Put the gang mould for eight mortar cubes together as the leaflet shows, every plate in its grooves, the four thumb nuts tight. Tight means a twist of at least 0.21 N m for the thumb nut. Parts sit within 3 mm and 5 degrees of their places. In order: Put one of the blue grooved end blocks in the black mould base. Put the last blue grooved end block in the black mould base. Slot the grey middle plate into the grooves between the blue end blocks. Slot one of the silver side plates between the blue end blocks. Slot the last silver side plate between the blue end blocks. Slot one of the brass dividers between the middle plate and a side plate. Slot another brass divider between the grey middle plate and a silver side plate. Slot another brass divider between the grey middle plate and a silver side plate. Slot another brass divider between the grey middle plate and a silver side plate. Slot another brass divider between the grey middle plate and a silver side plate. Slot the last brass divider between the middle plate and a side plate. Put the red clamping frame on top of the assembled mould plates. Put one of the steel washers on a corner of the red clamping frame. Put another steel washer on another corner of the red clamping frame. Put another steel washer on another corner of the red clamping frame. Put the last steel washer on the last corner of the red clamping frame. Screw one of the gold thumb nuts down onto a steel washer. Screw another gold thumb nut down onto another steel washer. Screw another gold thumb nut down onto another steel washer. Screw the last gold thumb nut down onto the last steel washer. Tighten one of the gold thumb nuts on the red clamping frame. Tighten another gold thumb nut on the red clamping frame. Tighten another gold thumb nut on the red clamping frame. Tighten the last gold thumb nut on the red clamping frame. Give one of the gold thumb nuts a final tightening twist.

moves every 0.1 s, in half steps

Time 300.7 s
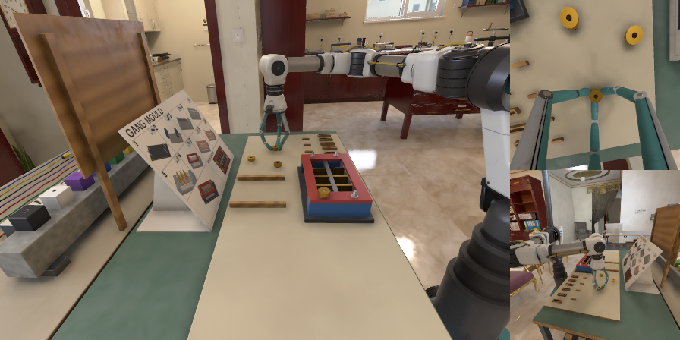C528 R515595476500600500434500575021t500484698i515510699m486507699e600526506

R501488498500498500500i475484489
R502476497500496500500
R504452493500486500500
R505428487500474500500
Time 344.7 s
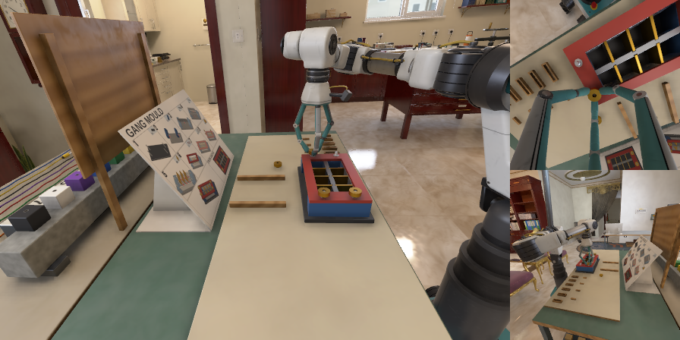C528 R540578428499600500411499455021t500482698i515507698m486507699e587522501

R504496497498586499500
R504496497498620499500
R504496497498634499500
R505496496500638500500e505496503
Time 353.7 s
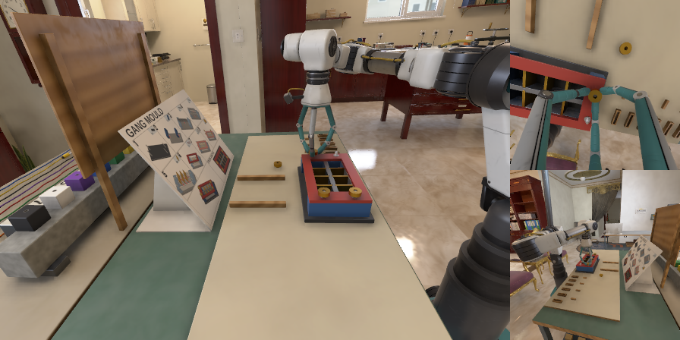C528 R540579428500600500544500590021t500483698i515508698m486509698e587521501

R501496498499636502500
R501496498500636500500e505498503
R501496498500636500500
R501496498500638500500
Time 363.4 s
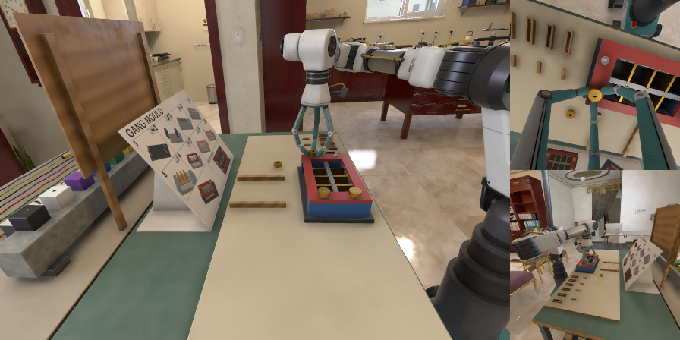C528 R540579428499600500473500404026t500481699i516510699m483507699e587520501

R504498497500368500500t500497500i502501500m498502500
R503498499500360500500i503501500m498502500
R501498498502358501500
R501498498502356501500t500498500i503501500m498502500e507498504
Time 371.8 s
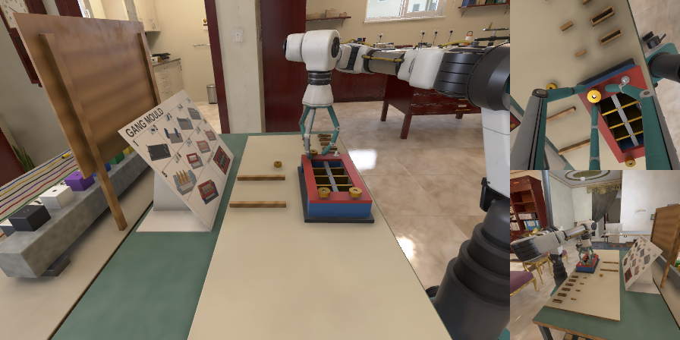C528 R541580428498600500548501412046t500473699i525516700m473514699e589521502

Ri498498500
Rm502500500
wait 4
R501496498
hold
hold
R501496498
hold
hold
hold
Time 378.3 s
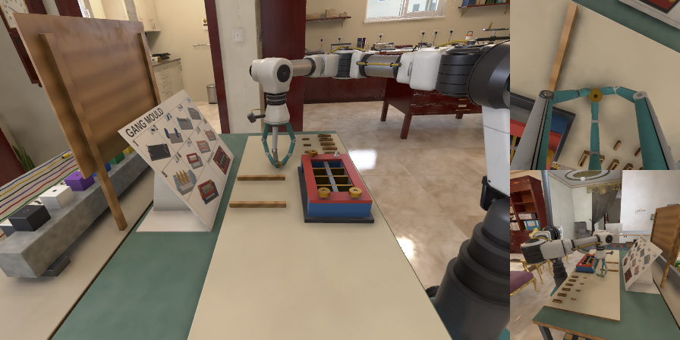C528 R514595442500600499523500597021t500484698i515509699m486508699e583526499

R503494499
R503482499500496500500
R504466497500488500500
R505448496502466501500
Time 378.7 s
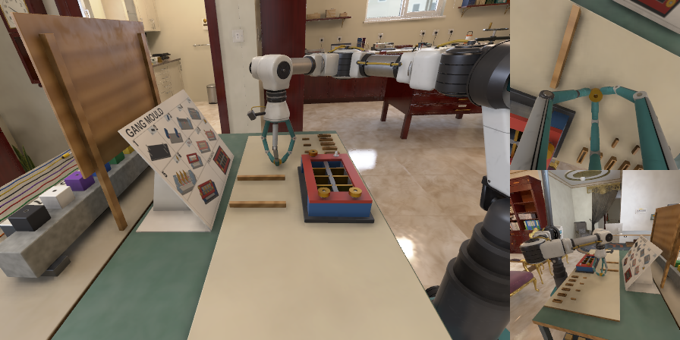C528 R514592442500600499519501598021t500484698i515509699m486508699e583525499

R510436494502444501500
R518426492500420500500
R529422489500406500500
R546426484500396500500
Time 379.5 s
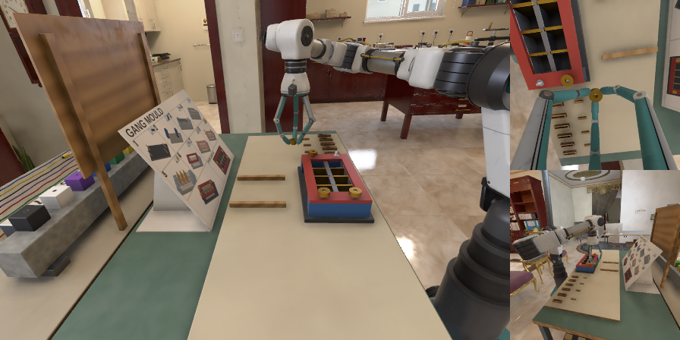C528 R527573438499600500427500568021t500484698i515509699m486508699e586520501

R587486471501394498500
R588492469501394498500
R588498469501394498500
R586500470501396498500
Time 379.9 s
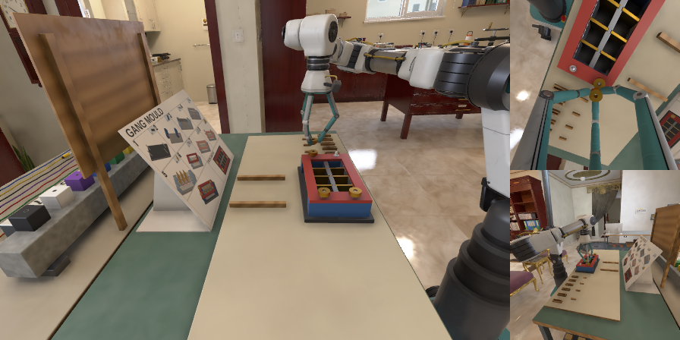C528 R543571432499600500400499504021t500485698i516509699m487509699e591521503

R583502471501400498500
R574504475501410498500
R563506478500422500500
R548510483500440500500
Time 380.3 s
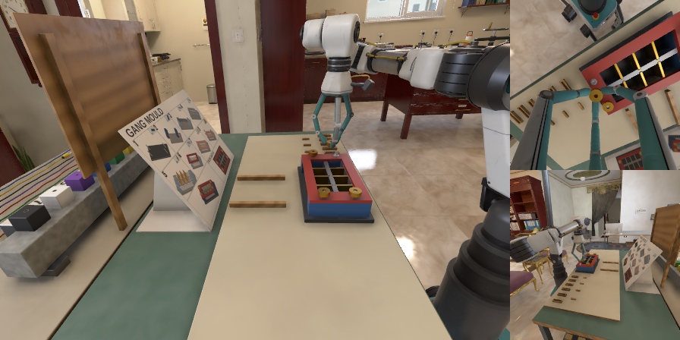C528 R554572428499600500409500459021t500485698i516509699m487509699e593521504

R535512487500456500500
R521508491499474497500
hold
R505500496
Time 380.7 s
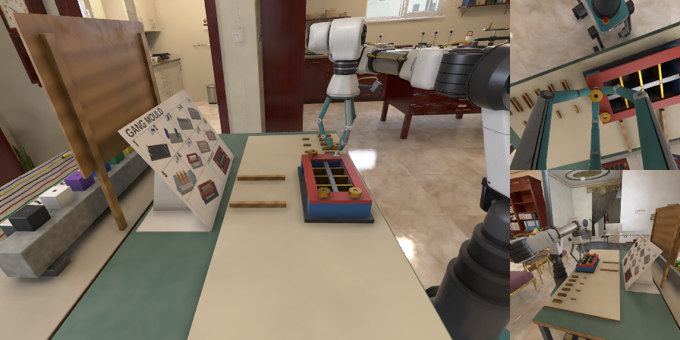C528 R558574427500600500419500441021t500485698i516509699m487509699e595522505

R504498497500500500500t500516494i473486488
hold
hold
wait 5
R501500498
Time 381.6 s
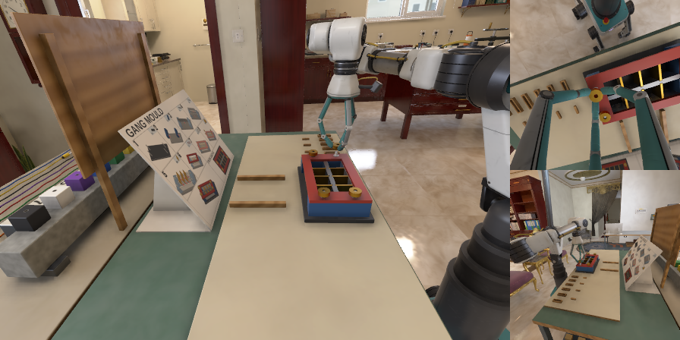C528 R558574427500600500419500441021t500485698i516509699m486509699e595522505

R499502497
R499506497
R499506497
R501508498
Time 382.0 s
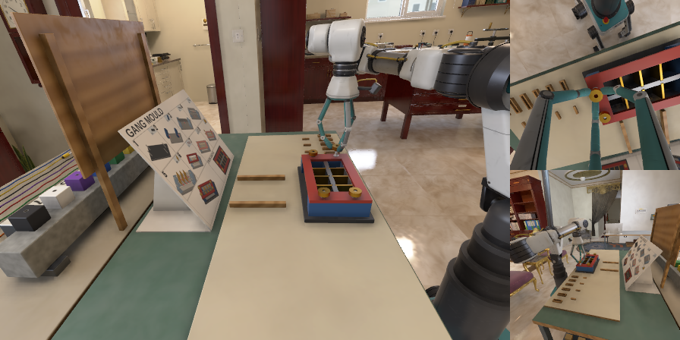C528 R558575427500600500419500441021t500485698i516509699m486509699e595522505

R501506498
R503506499
R502508497
R504510497
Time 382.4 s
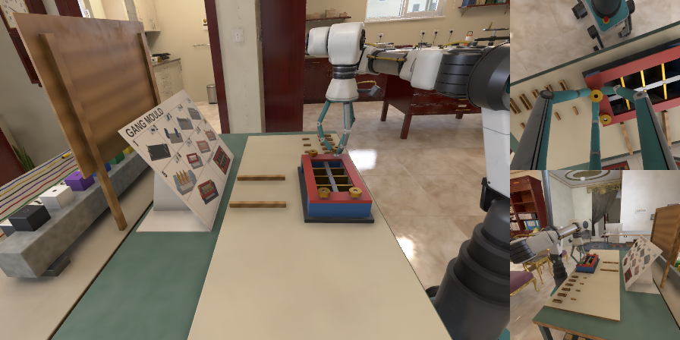C528 R558577427500600500419500441021t500485698i516509699m486509699e595522505

R502508497
R501506498
hold
Rt501515495i473484487m525489490
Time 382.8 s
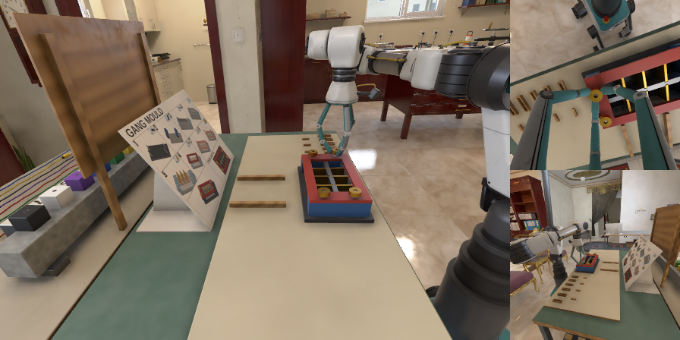C528 R558578427500600500419500441021t500484698i515509699m486508699e596523505

hold
hold
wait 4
R504498497502544501500
R504498497500590500500
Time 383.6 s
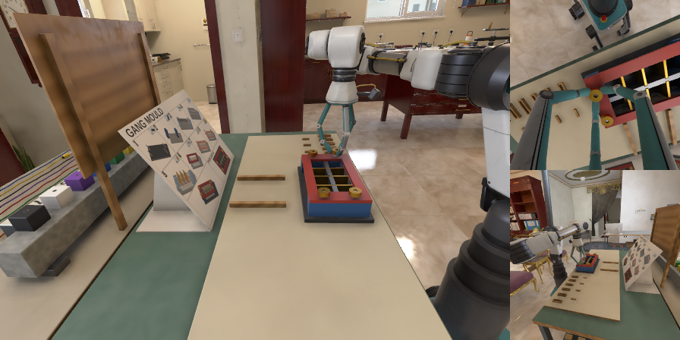C528 R558578427500600500416500446021t500484698i516508699m487509699e596523505

R505498496500624500500
R505498496500634500500t501516495i472487487m523489490
R503498495500636500500
R503498495500638500500
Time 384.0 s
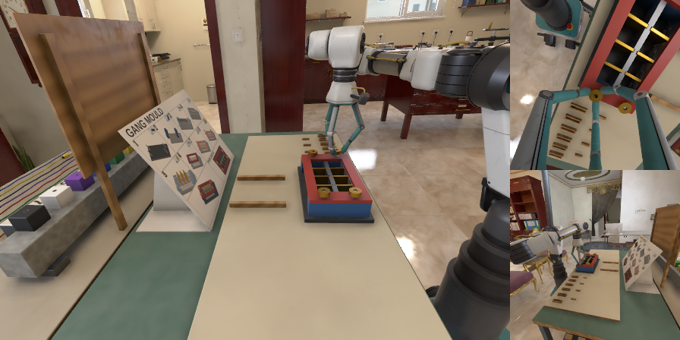C528 R558578427500600500403500526021t500484698i516508699m487509699e595523505

R503498495499638502500
R501498494499638502500e508494502
R501498494499638502500
R500498496500638500500
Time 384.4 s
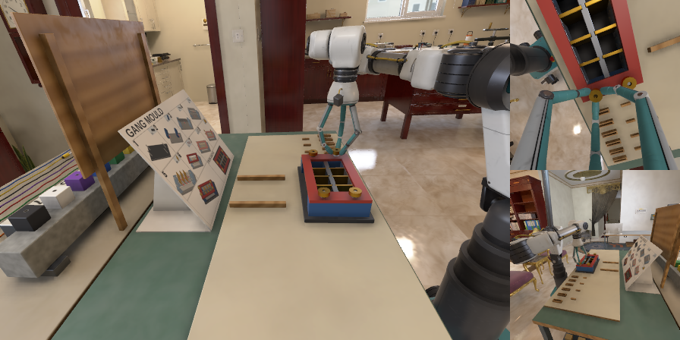C528 R558579426500600500452500588021t500484698i515509698m486509699e595523505

R500498496500638500500t501516495m524488490
R498498495500638500500
R497498496500640500500
R499498497499640502500
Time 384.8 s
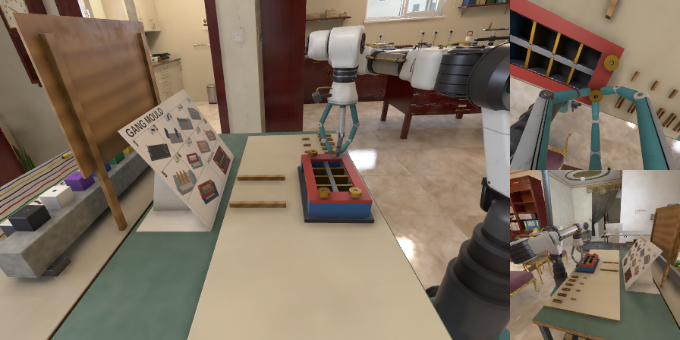C528 R558579426500600500530500595021t500485698i515509698m486509699e594523504

R499498497499638502500
R499498497499638502500e513494505
R498498499500638500500
R498498499500638500500t501515496
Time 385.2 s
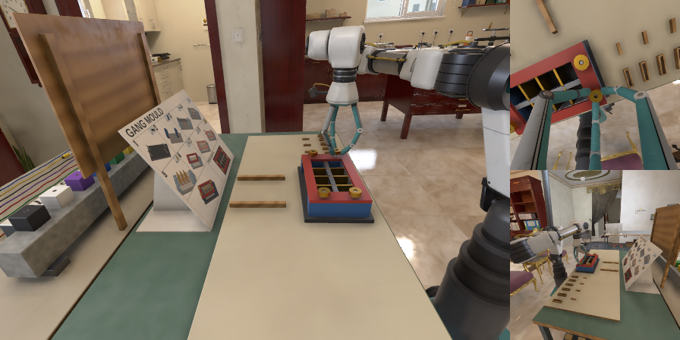C528 R558579426500600500584500554021t500485698i516509699m486509699e595522505

R498498499500638500500
R500498500500638500500
R500498500500640500500
R500498500500640500500
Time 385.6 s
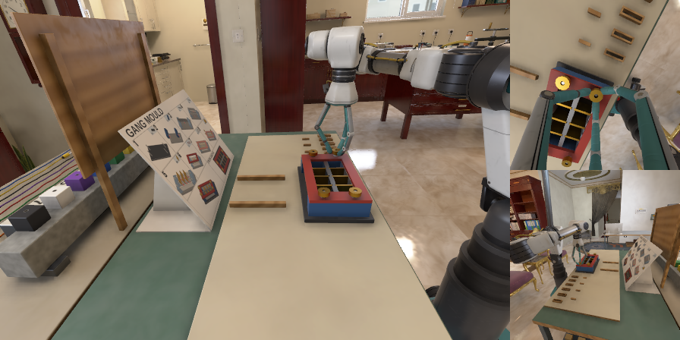C528 R557579426500600500594500467021t500485699i516509699m487510699e595522505

R502498501500638500500t501515495i472486488m524487490
R502498501500638500500
R503498499500638500500e510496503
R503498499500638500500
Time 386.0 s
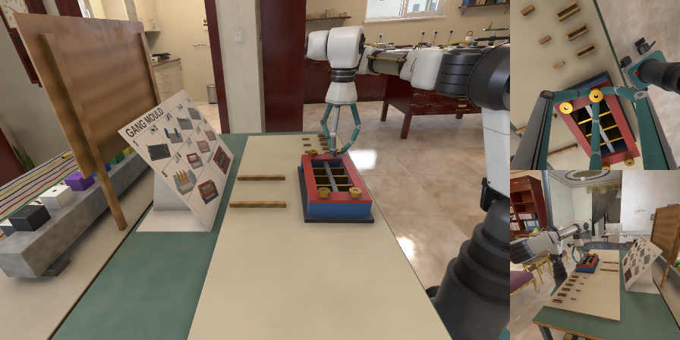C528 R557579427500600500550500414021t500485699i516509699m487509699e595523505

R503498499500638500500
R503498499500632500500
R503498499500594500500t501515495i471487488m523487490
hold
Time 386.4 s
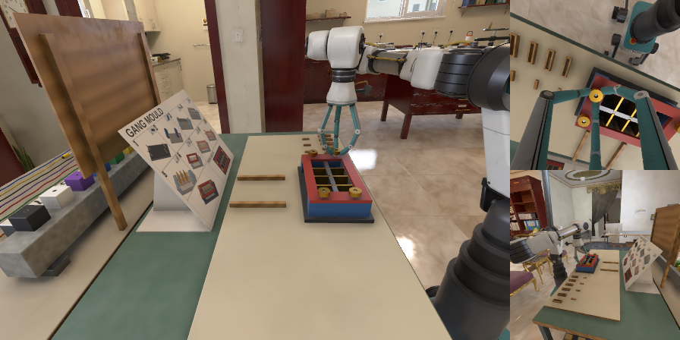C528 R557579427500600500475500403021t500485699i516509699m487509699e595522505

R501498498500518500500t501515495
Rt501515495
Rt501515495
Rt501515495
R502498497t501507498i485493495m512493496
R503496495t500499500i500500501m500500501
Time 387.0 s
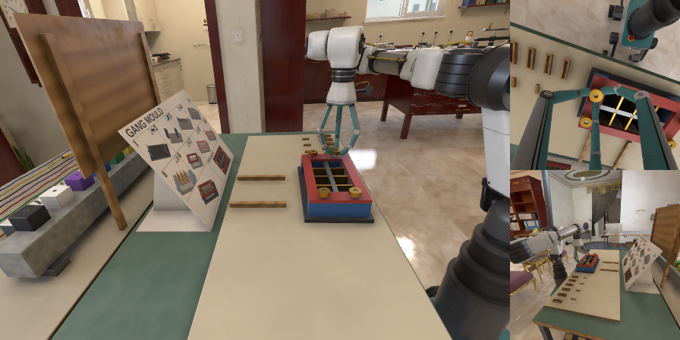C528 R557579427500600500471500404022t500484699i516509699m486509699e595522505

R505496496500476500500i501500500m499500500
R505496496500434500500t500499500i501501500m499501500
R505498496500396500500t500499499i501501499m499501499
R505498496500374500500t500498500i502501500m499502500e508496502
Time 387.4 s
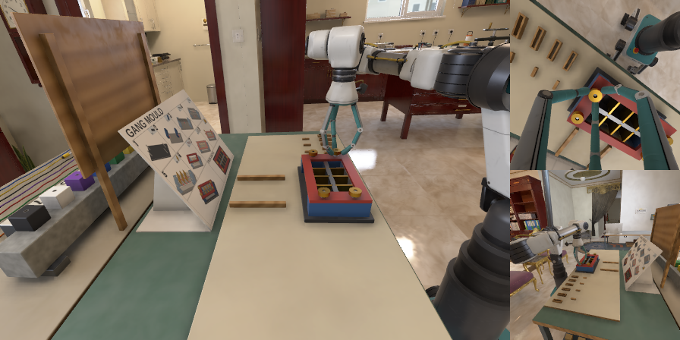C528 R558578427500600500510500400027t500481699i518511699m484510699e595523505

R504498497502366501500t500494500i504503500m496503500
R502496497502364501500i503502500m495502500
R501498498500364500500i502501500
R501498498500364500500m498500500
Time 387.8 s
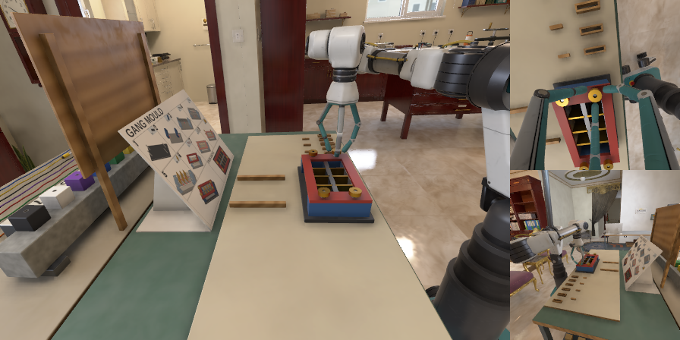C528 R558579427500600500577500437036t500476699i521513699m479512699e595522505

R503498499500364500500t500499501
R504496497500364500500
R504498497502364501500
R502498497502364501500
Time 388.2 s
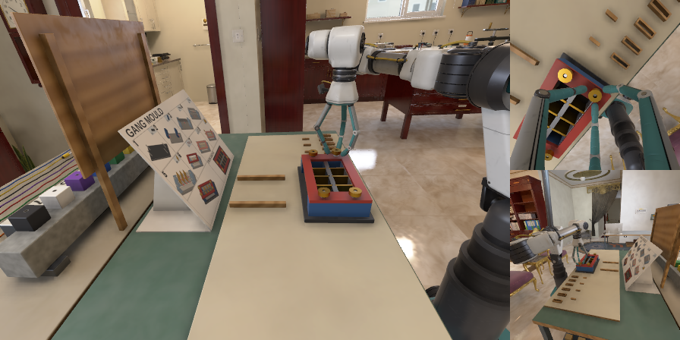C528 R558578427500600500599500511037t500475700i521512699m479512699e595523505

R503498499502364501500e510496503
R501498498500364500500
R501496498500364500500
R502498497500364500500
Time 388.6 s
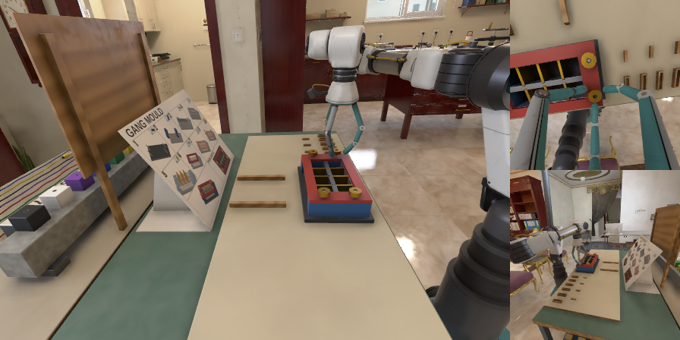C528 R558578427500600500562500578037t500475700i521512699m479512699e595522505

R504498497500364500500
R504498497500364500500
R503498499501364498500
R501498498502364501500
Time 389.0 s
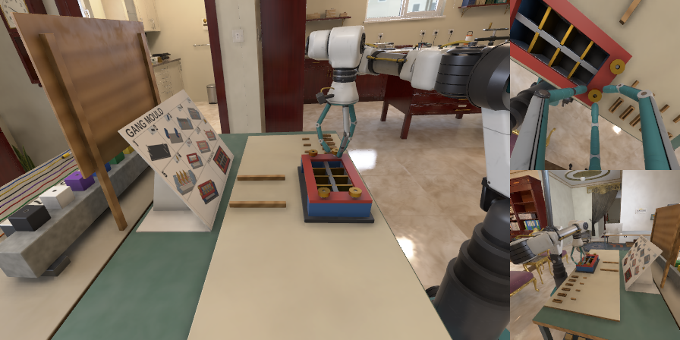C528 R558579427500600500498500600037t500475700i521512699m479512699e595523505

R501496498500364500500e510496503
R502498497500364500500
R504496497500366500500
R502498497500364500500
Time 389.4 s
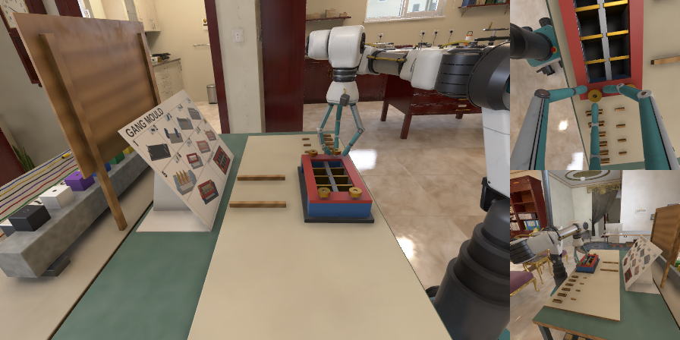C528 R558578427500600500421500562037t500475700i521512699m479512699e595523505

R502498497500364500500
R501498498502364501500
R503498499502364501500
R503498499503364499500
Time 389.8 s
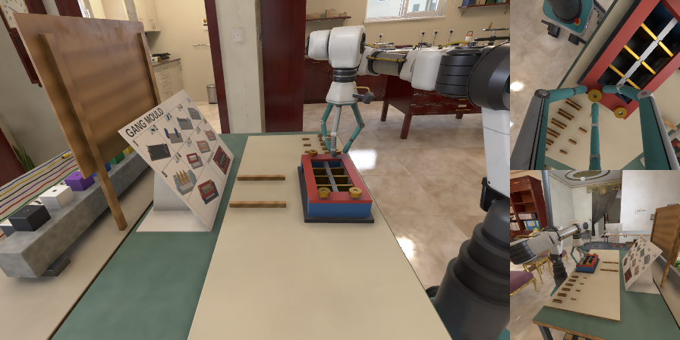C528 R558579427499600500400499497037t500475700i521512699m479512699e595523505

R504496497501388498500
R502498497500430500500
R502498497
hold
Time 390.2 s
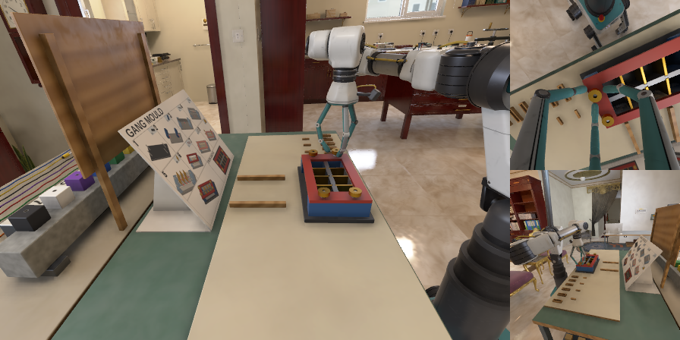C528 R558579427500600500414500449037t500475700i521512699m479512699e595524505

hold
hold
Rt500504500i499499501m502499501
R501498498500508500500t500509500i494496501m507496501
R501500498500544500500t500511500i490494500m510494500e510494503
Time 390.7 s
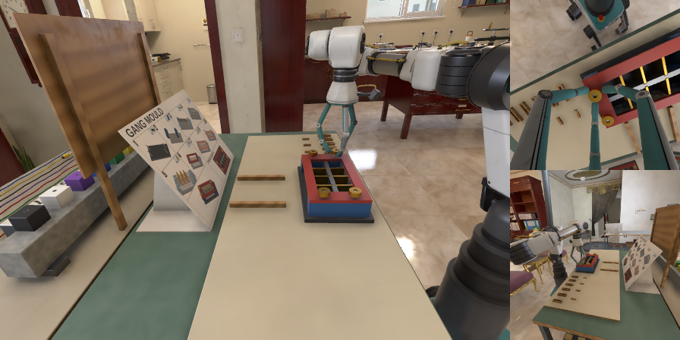C528 R558579427500600500413500451027t500481700i518510700m483510700e595524505

R502500497500586500500t500505498i495497498m505497498
R502498497500618500500t500510496i489494495m511494495
R502498497500630500500t500518493i480489491m520488491
R502496497500634500500t500519493i479488491m521488491
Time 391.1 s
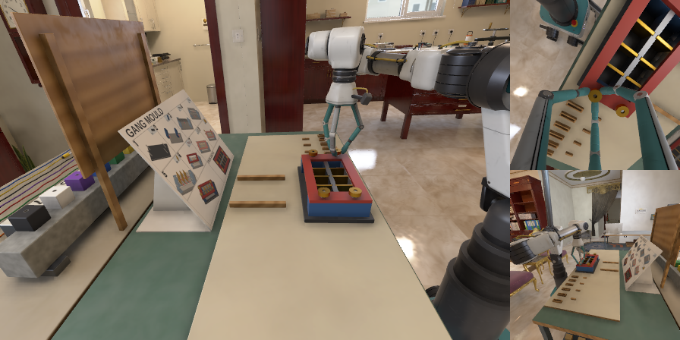C528 R558579427500600500401500514021t500483699i515508699m486508699e595523505

R502496497500636500500t500520493i477487490m523487490
R502496497499636502500
R501496498499636502500e515494506
R501496498499636502500i477486490
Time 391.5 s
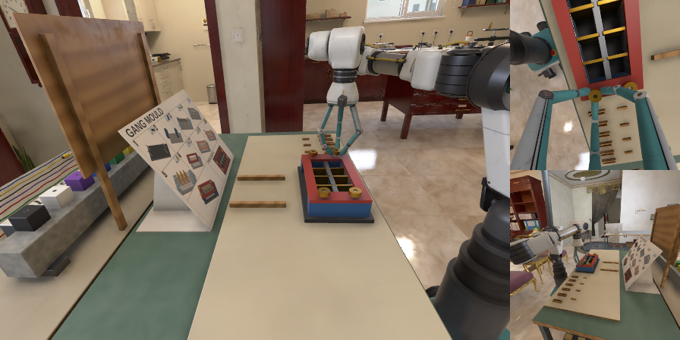C528 R558579427500600500440500580021t500483698i515509699m486508699e595523505

R501496498500636500500
R501496498500636500500
R501496498500636500500
R501496498502636501500
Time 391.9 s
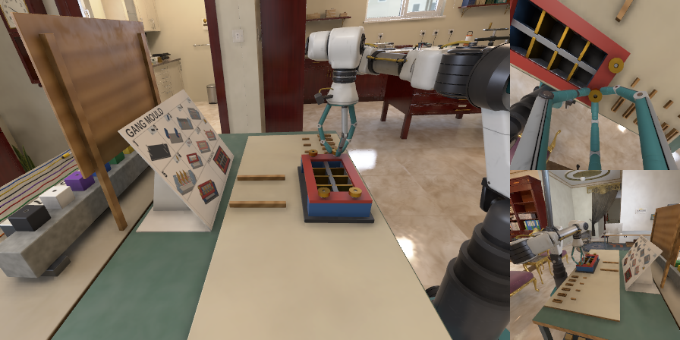C528 R558579426500600500515500599021t500483698i515509699m486508699e595523505

R501496498502636501500
R501496498502636501500
R501496498499636502500e513494505
R503496499499636502500
